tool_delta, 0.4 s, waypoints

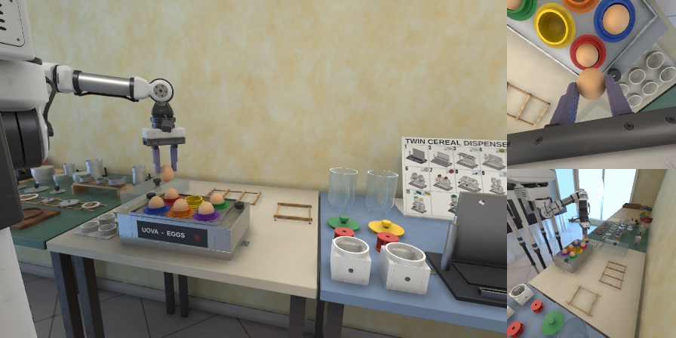R -262 183 762, -1 100 0, -79 -1 -61, 37. Base. Camera 370, 0 23 97, 100 -1 0

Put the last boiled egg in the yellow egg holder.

R572457515500500500498 B500500500
